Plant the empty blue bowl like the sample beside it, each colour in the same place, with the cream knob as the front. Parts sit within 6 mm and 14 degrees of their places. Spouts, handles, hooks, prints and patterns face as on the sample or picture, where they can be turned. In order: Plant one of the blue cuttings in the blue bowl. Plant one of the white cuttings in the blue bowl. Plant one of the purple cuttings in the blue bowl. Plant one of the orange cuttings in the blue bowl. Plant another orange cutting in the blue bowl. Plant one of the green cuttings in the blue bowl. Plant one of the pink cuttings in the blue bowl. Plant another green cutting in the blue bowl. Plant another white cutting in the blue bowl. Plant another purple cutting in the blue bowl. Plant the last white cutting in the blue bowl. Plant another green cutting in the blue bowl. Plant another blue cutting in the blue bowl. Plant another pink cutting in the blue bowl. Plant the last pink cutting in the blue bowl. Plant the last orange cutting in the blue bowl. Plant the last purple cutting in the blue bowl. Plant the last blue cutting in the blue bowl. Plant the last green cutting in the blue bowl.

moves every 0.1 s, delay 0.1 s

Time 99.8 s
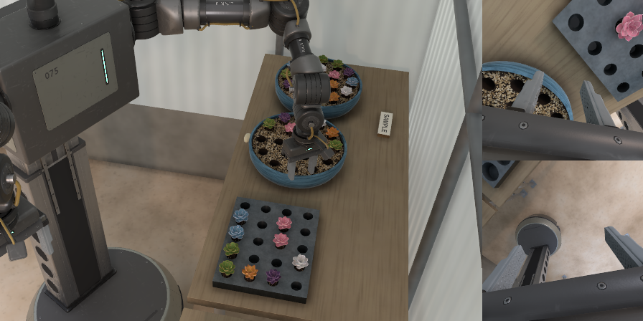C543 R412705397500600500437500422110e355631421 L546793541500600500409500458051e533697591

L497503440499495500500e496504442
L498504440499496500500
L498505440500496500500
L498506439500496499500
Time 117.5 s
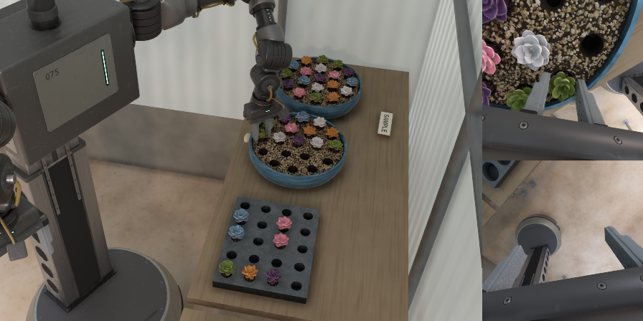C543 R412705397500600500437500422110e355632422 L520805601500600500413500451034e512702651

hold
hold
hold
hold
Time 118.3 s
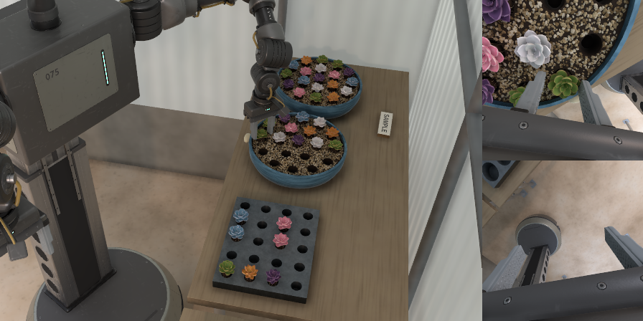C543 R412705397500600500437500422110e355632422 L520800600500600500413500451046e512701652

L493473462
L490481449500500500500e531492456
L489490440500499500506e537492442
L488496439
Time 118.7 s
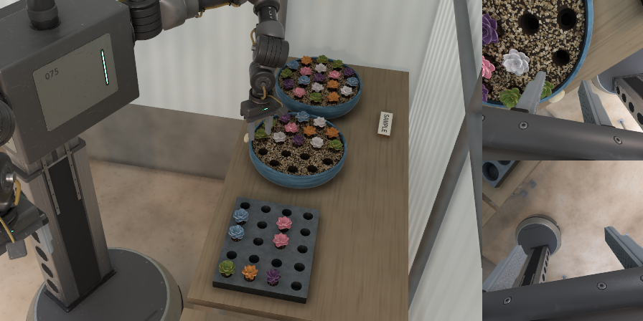C543 R412705397500600500437500422110e355632422 L517794583500600500413500451046e521698638

L488498438500498500500
L488500439500498500500
L488502438500497500500
L488504439e514502430
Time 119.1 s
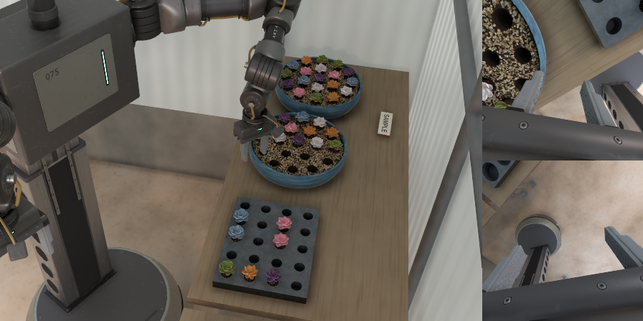C543 R412705397500600500437500422110e355632422 L512794557500600501414501448052e531698611

L488506438499498500500e508503431
L489508438499498500500e503504433
L489510442
L490512446500498500500
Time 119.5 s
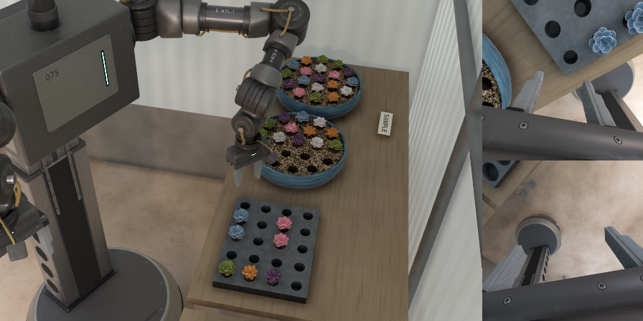C543 R412705397500600500437500422110e355632422 L508796537500600500416500446052e533700585

L491513457500498500500
L494511469
L497508484499499500500
L499503493
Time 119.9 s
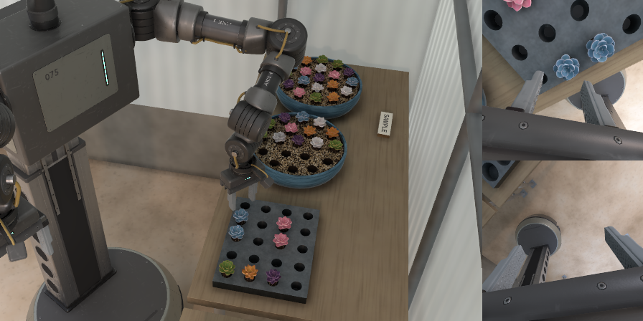C543 R412705396500600500437500422110e355632422 L505801524500600500417500445052e531704571

hold
hold
hold
L500508500
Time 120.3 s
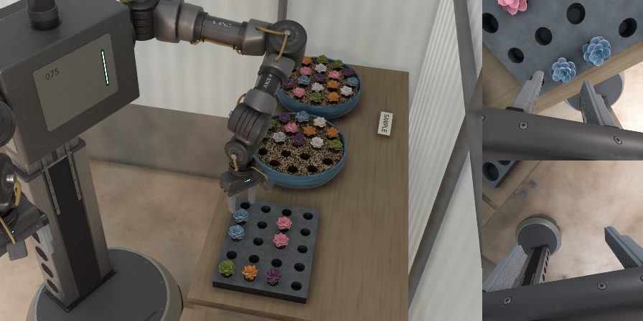C543 R412705397500600500437500422110e355632422 L505801524500600500417500444052e531704571

L500517500
L500525501
L501526501500500500497
L500523501
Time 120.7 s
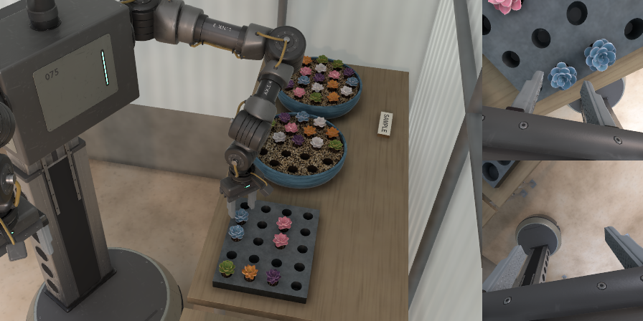C543 R412705397500600500437500422110e355632422 L505808524500600500417500445052e530710571

L500517500
L500509500500500500497
hold
L500500500500500500497
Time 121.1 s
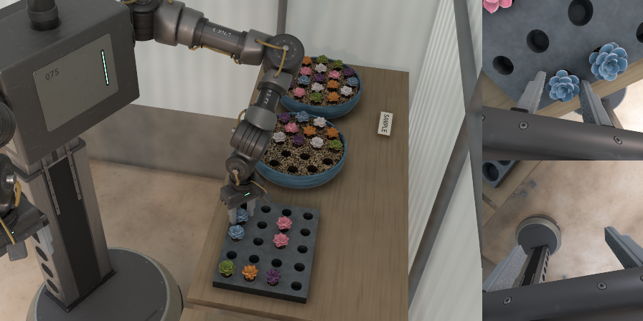C543 R412705397500600500437500422110e355632422 L505813524500600500417500445046e529713570

hold
L500499500500500500497
Le500497498
hold
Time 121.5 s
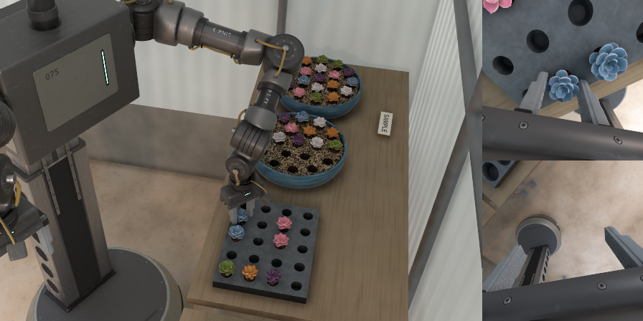C543 R412705397500600500437500422110e355632422 L505813524500600500417500445041e529713570

L499500500500500500497
hold
hold
hold
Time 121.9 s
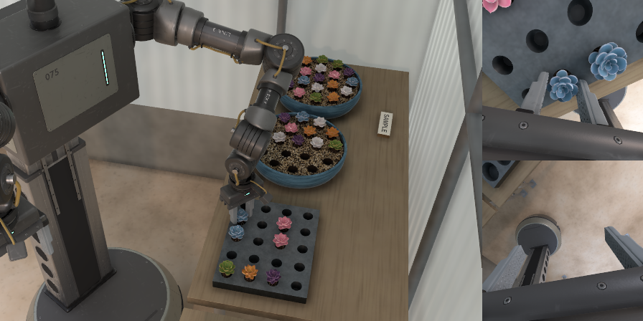C543 R412705397500600500437500422110e355632422 L505813524500600500417500445038e529712570

L500493500500500500497
L501484501500500500496
L503468503500500500508
L505457507
L513454516500502500508e507464522
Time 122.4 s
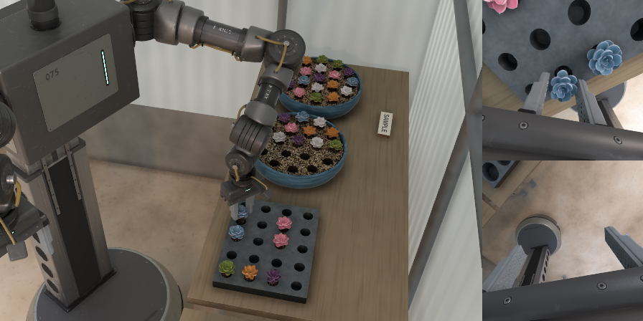C543 R412705397500600500437500422110e355632422 L506803525500600500417500444036e531706573

L521459526500504500500
L529468536500507500500
L533475541500508500500
L535483543501509500500
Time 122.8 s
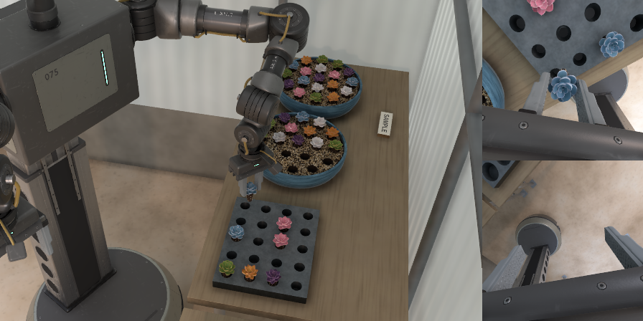C543 R412705397500600500437500422110e355632422 L514791534500600499414500450035e533695589

L535487544501509500500
L535492545501510500500e495492549
L536494545500510500500e493492550
L536497545500509500500
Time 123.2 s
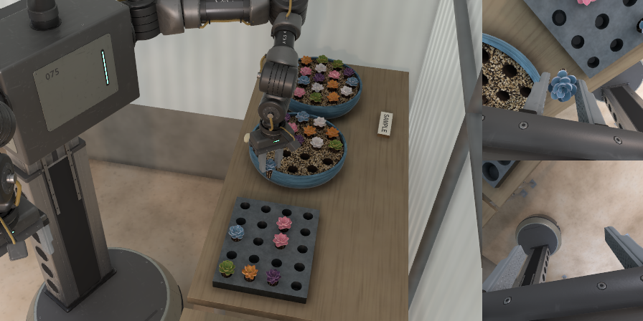C543 R412705397500600500437500422110e355632422 L529786553500600500407500462035e532692608

L537499545500509500500
L537502546500509499500
L536503544500510499500
L533503541500510499500
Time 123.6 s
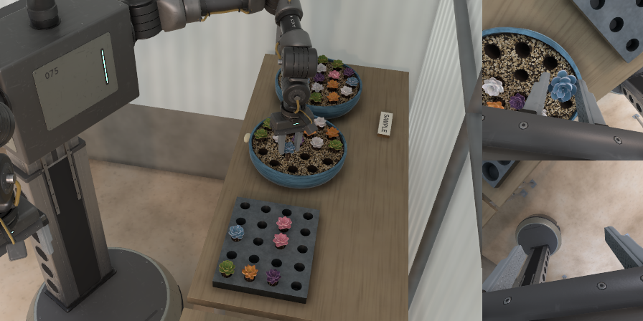C543 R412705397500600500437500422110e355632421 L541786568500600499404500472035e528692623

L530503536501509500500
L522503527501507500500
L514503517500505500500
L507502508500503499500
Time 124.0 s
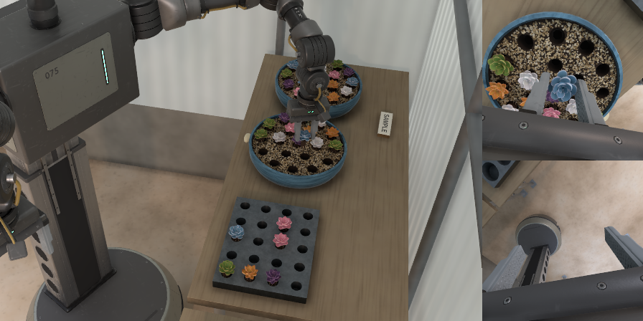C543 R412705397500600500437500422110e354631421 L552787581499600500401499484035e525693629

hold
hold
hold
hold
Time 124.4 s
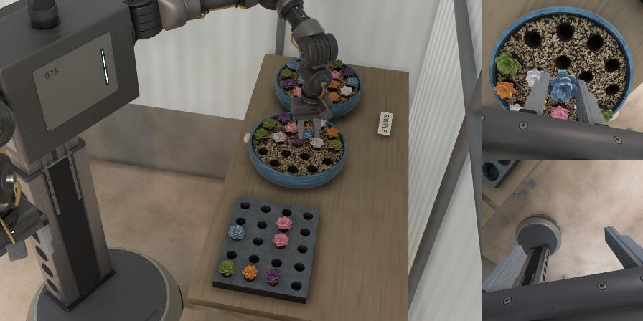C543 R412705397500600500437500422110e355631421 L553787582500600500401500485035e525693630

L500509500e501501497
L499520500e502506493
L499530500e504510493
L500533500
L500531500
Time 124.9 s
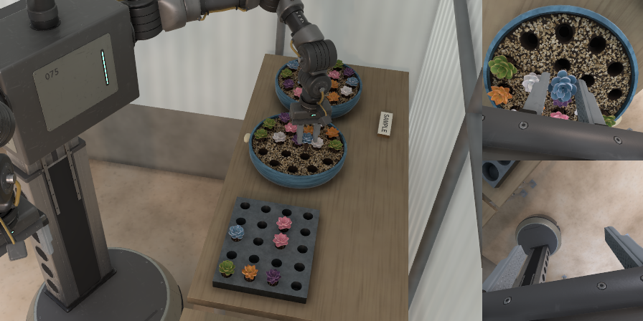C543 R412705397500600500437500422110e355632422 L553795582500600500401500485035e526697627

L500526500
L499518500
L500512501
L500505500
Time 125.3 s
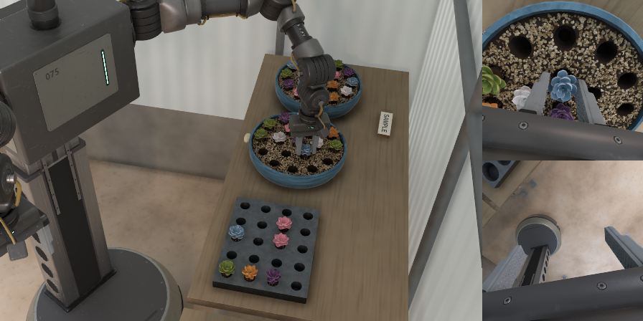C543 R412705397500600500437500422110e355632422 L553805582500600500401500485035e527700625

L500502500
hold
hold
L500500500500500500511
hold
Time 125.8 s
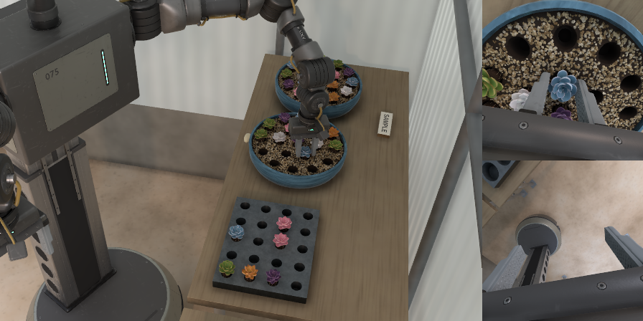C543 R412705397500600500437500422110e355632422 L553806582500600500401500485035e527701625

hold
hold
L500495500
L500487500
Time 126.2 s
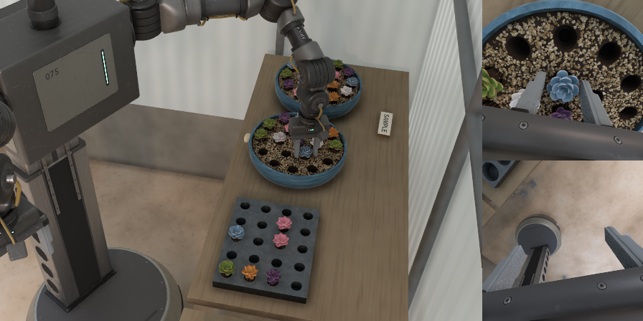C543 R412705397500600500437500422110e355632422 L553806582500600500401500485046e527701625

L498477493
L493471480
Re501500500 L489471464500499500500e507485480
L486480450500496501500
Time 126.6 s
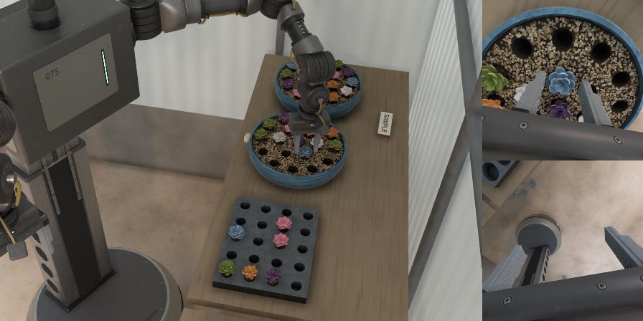C543 R412705397500600500437500422110e355632422 L551797577500600500401500485046e528696623

L484490442500492501506
L483497438500489501500
L483501440500488500500
L483503440500487500500e507502445
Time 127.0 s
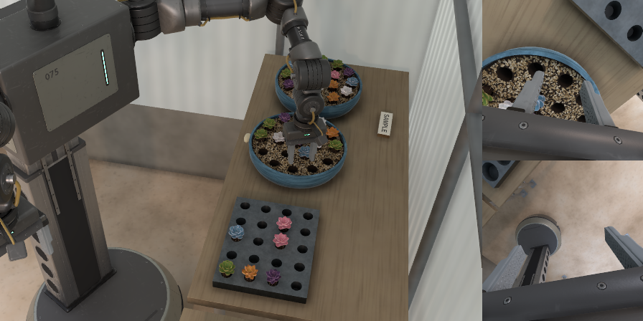C543 R412705397500600500437500422110e355632422 L545793553500600500404500472052e532696606

L483505440500487500500
L483507440500487500500
L483510442500487500500
L485513447500487500500
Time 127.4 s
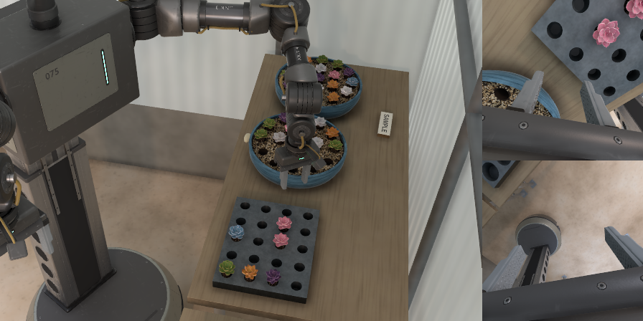C543 R412705397500600500437500422110e355632422 L539795534500600500409500458052e533699584

L488514458500488500500
L492512471499491500500
L495509485499494500500
hold
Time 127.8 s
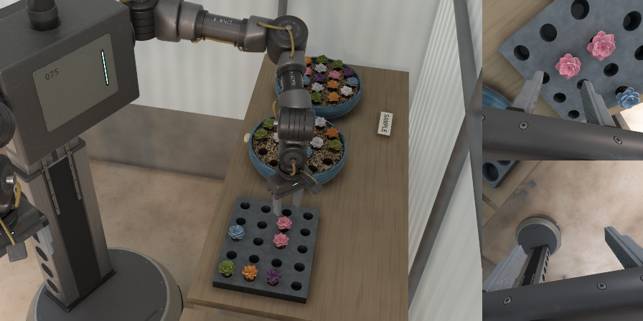C543 R412705397500600500437500422110e355632422 L535800518500600500417500445052e531704572

hold
hold
hold
L500508499
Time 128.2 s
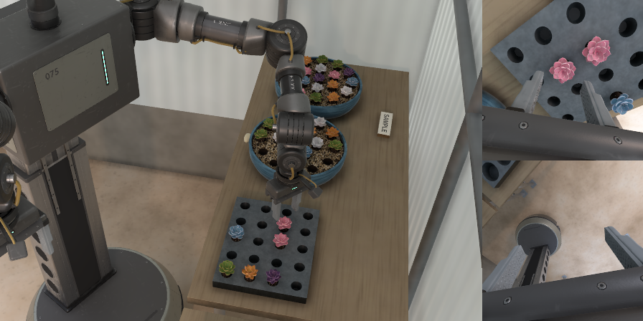C543 R412705397500600500437500422110e355632422 L534801518500600500417499444052e531704572

L500516499
L500524500
L501526500500500499497e497513493
L500523501
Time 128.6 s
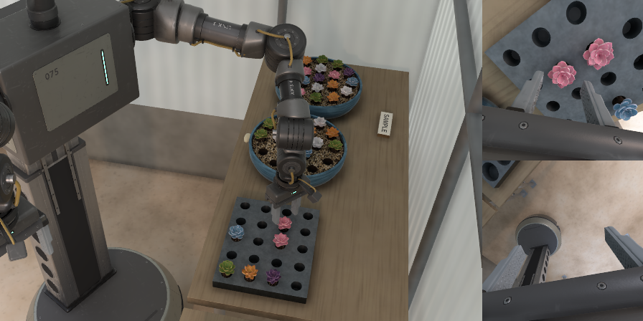C543 R412705397500600500437500422110e355632422 L534807518500600500417499444052e530709570

L500516500500500500497
L499508500
L500504500500500500497
L500500500
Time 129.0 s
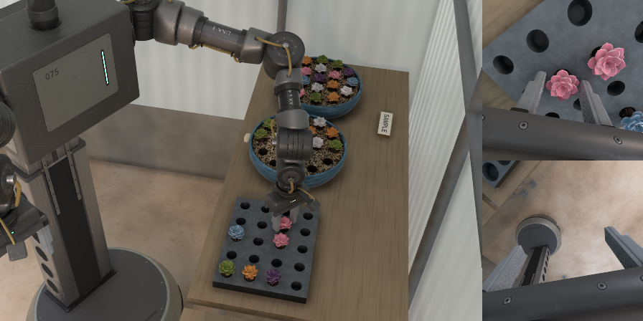C543 R412705397500600500437500422110e355632422 L534813518500600500417500444043e529711569

L500500500500500500497
hold
hold
hold
